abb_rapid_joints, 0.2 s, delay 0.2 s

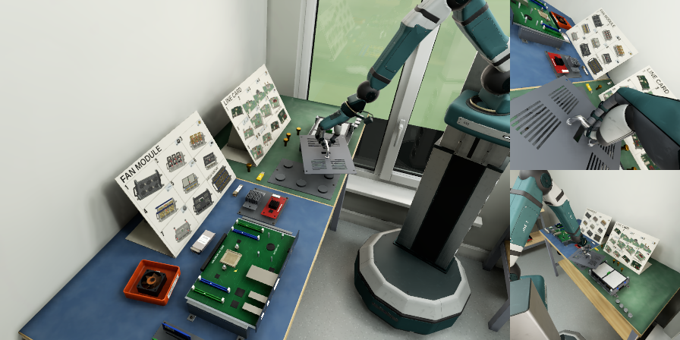R joints 49 38 118 -12 -4, 418 -393 127, -3 -3 -100, 70 -72 0, 5, tips 15 37 124, 21 57 126, 4 57 125. Torso joints 805. Base. Camera 1377 136 832, -57 -54 -62, -69 73 0
MoveAbsJ [49.0,37.7,117.7,-12.5,-4.1], vmax, fine, tool0;
g_MoveTo 4.6;
Set_thumb [15.4,37.3,124.2];
Set_index [20.8,56.9,125.5];
Set_middle [4.0,56.9,125.1];
Set_torso [804.5];
Set_base [0.0,0.0,0.0];

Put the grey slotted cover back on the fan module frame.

MoveAbsJ [58.9,36.4,120.4,-14.0,-4.8], vmax, fine, tool0;
g_MoveTo 0.0;
Set_thumb [17.4,56.7,116.7];
Set_index [20.1,43.9,120.5];
Set_middle [4.3,51.8,122.7];
